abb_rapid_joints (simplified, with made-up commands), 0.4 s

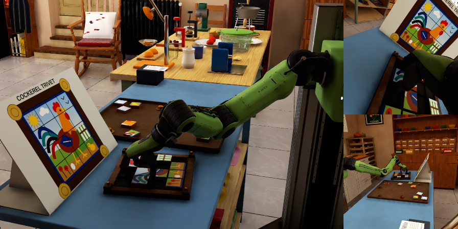R joints 43 48 70 -104 62, 501 -622 30, 0 -1 -100, -5 -100 1, 40, tips 15 18 124, 24 72 125, 6 74 125, -10 43 56. Torso joints 517. Base. Camera 1430 -371 605, -92 -16 -37, -18 98 1
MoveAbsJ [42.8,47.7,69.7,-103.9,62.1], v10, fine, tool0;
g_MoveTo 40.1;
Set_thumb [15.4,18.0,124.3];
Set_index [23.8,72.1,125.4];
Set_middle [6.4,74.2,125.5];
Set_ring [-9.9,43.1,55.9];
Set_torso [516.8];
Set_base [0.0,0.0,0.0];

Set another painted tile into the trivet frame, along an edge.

MoveAbsJ [42.8,47.8,69.6,-103.8,62.1], v10, fine, tool0;
g_MoveTo 41.3;
Set_thumb [15.4,16.7,124.3];
Set_index [23.8,74.1,125.4];
Set_middle [6.4,76.3,125.5];
Set_ring [-9.9,43.2,56.0];
